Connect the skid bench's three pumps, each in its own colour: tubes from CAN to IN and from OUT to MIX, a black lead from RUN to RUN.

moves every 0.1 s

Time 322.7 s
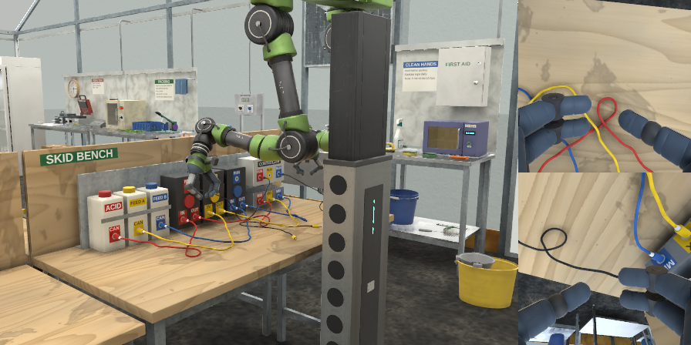C509 R557591810495594535402489515025t500479630i512520631m488520631e584541719 L454584651519597483434500425024t500521630i512480630m488480630e529538628

R519505482504535515500
R519505482503535515500
R519505482503535516500
R519504482502535516500
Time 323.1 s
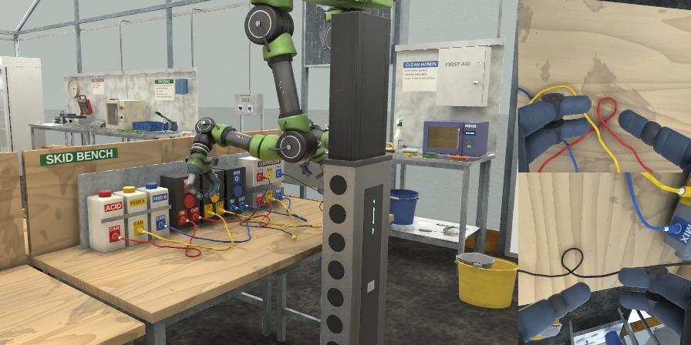C509 R563593804494591542421470554025t500479630i512520631m488520631e586541712 L454584651519597483434500425024t500521630i512480630m488480630e529538628

R519504482502535516500
R518504483501534516500
R518505482500535516500
R518505483499535516500
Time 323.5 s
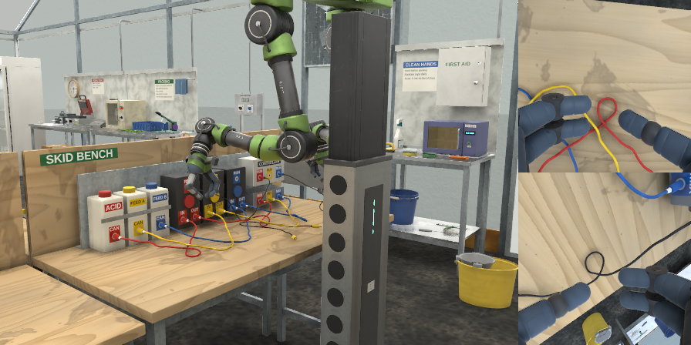C509 R570594798495589545458457580025t500479630i512520631m488520631e586539704 L455584651519597483434500425024t500521630i512480630m488480630e529538628

R518505482498535515500
R518504483498535514500
R518504483497535514500
R518505483497536514500
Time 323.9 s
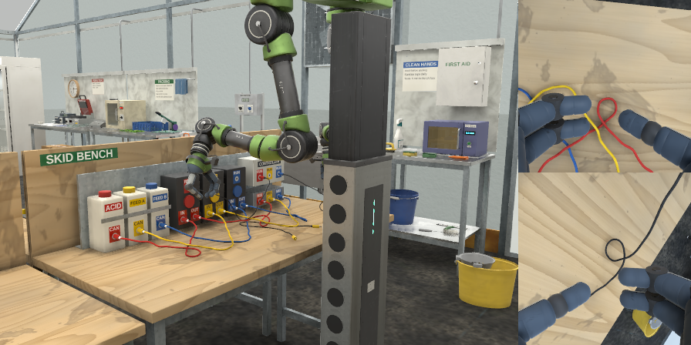C509 R576596792498590544504456590025t500479630i512520631m488520631e582538698 L455584651519597483434500425024t500521630i512480630m488480630e529538628

R518505482497536513500
R519505482498536512500
R519505482497536511500
R519505482497536511500
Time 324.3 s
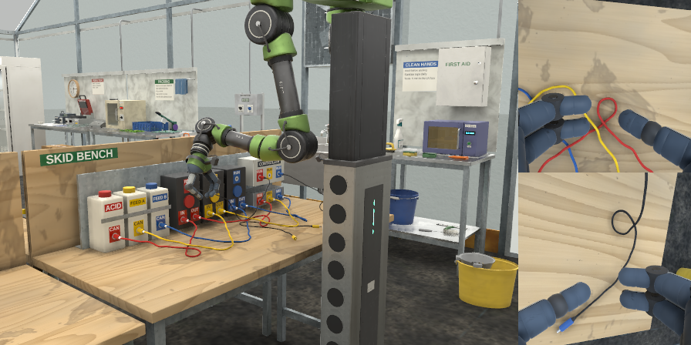C509 R583598785504591540548463579025t500479630i512520631m488520631e576536692 L455584651519597483434500425024t500521630i512480630m488480630e529538628

R519506482496537510500
R520507481495537509500
R521509481494537509500
R522511480494537508500
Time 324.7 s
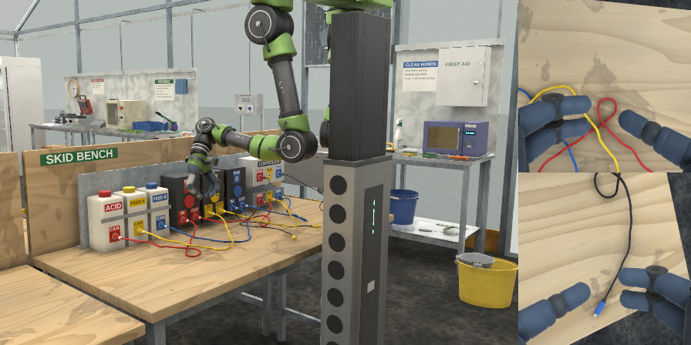C509 R590601778509595531583475551025t500479630i512520631m488520631e568534691 L455584651519597483434500425024t500521630i512480630m488480630e529538628

R523514480494537507500
R523517479493537506500
R524521478491534506500
R525524478489528505500
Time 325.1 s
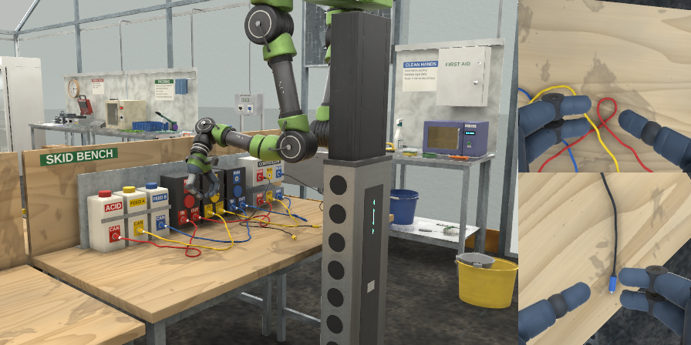C509 R598607771512598517598485512025t500479630i512520631m488520631e560534694 L454584651519597483434500425024t500521630i512480630m488480630e529538628

R525525480487519505500
R523525482487510505500
R518519486489504505500
hold
